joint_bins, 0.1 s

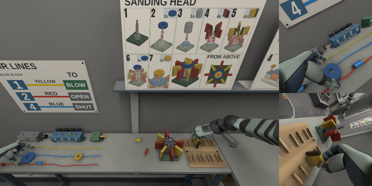R joints 118 39 5 75 -26 -42 -111, 556 -320 59, 31 0 -95, 1 100 1, 9, tips 13 27 105, 20 49 106, 6 49 106, -8 33 55. L joints 93 72 40 44 -2 -54 -59, 473 588 32, 1 -41 -91, -100 1 -1, 50, tips 12 3 105, 13 -82 106, 5 -36 62, -8 -33 55. Torso joints 682. Base. Head 0 35. Camera 142 1 653, 82 0 -57, 0 -100 0

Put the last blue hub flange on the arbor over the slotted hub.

134 128 126 131 129 127 129 0 129 133 126 127 127 127 128 126 127 128 128 128 128 128 128 128 128 128 128 158 128 128 128 128 128 128 128 128 128 128 128 128 128 128 128 128 128 128
